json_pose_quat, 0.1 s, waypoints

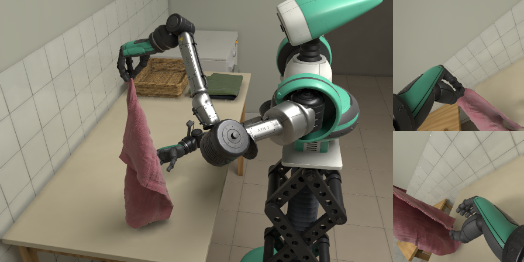R 513 66 141, 0 98 -18, 100 0 -1, 49, tips 15 15 125, 21 79 125, 4 80 125, -13 80 122, -28 82 109. L 517 228 593, 34 1 -94, -94 -1 -34, 0, tips 15 -39 124, 21 -45 124, 8 -50 126, -13 -47 122, -28 -49 109. Base. Camera 84 1240 1046, 20 -83 -52, -98 -21 -4
{"right": {"position": [0.513, 0.066, 0.141], "rotation": [0.454, -0.544, -0.542, -0.451], "gripper": 0.049, "thumb": [0.015, 0.015, 0.125], "index": [0.021, 0.079, 0.125], "middle": [0.004, 0.080, 0.125], "ring": [-0.013, 0.080, 0.122], "little": [-0.028, 0.082, 0.109]}, "left": {"position": [0.517, 0.228, 0.593], "rotation": [0.123, -0.699, 0.694, -0.120], "gripper": 0.000, "thumb": [0.015, -0.039, 0.124], "index": [0.021, -0.045, 0.124], "middle": [0.008, -0.050, 0.126], "ring": [-0.013, -0.047, 0.122], "little": [-0.028, -0.049, 0.109]}, "base": [0.000, 0.000, 0.000]}

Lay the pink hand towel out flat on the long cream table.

{"right": {"position": [0.517, 0.080, 0.126], "rotation": [0.456, -0.542, -0.539, -0.455], "gripper": 0.050, "little": [-0.028, 0.081, 0.109]}, "left": {"position": [0.518, 0.227, 0.592], "rotation": [0.124, -0.699, 0.693, -0.123], "thumb": [0.021, -0.079, 0.101], "index": [0.018, -0.025, 0.112], "middle": [0.005, -0.038, 0.119], "ring": [-0.012, -0.048, 0.122]}}
